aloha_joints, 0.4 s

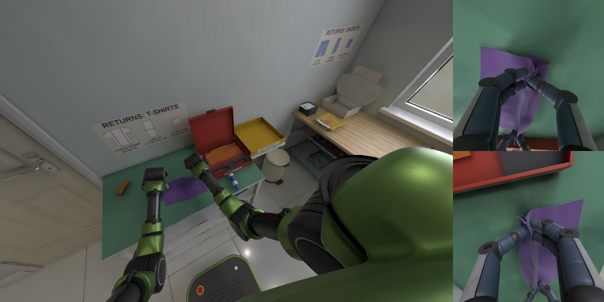R joints -16 19 83 -13 -64 -160, 633 -87 821, 0 0 -100, -100 5 0, 0, tips 0 -7 143, 12 10 146, -12 10 145. L joints -15 19 84 -14 -65 -159, 634 98 822, 0 0 -100, 100 8 0, 0, tips 0 7 143, 12 -9 145, -12 -9 146. Torso joints 612. Base. Camera 105 -34 1615, 59 -29 -75, -43 -90 0
[-0.262, 0.323, 1.463, -0.246, -1.126, -2.768, 0.00, 0.000, 0.007, 0.143, 0.012, -0.009, 0.145, -0.012, -0.009, 0.146, -0.277, 0.327, 1.457, -0.227, -1.121, -2.786, 0.00, 0.000, -0.007, 0.143, 0.012, 0.010, 0.146, -0.012, 0.010, 0.145, 0.612, 0.000, 0.000, 0.000]

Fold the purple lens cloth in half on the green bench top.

[-0.237, 0.452, 1.347, -0.228, -1.133, -2.797, 0.00, 0.000, 0.002, 0.141, 0.012, -0.003, 0.143, -0.012, -0.003, 0.143, -0.254, 0.464, 1.329, -0.210, -1.124, -2.813, 0.00, 0.000, -0.002, 0.141, 0.012, 0.004, 0.143, -0.012, 0.004, 0.143, 0.612, 0.000, 0.000, 0.000]
